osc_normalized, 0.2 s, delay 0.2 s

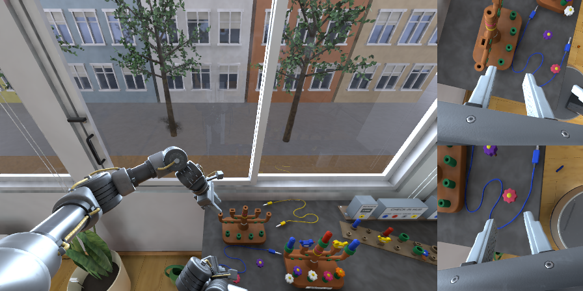R 379 61 155, 37 -33 -87, -85 -49 -17, 38. L 578 131 283, 14 -46 -88, -96 -28 0, 38. Base. Camera 137 21 898, 80 19 -57, 24 -97 0

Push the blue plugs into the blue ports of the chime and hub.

[0.001, 0.004, -0.002, 0.000, 0.000, 0.000, 0.31, 0.000, 0.000, 0.000, 0.000, 0.000, 0.000, 0.31, 0.020, -0.001, -0.135]
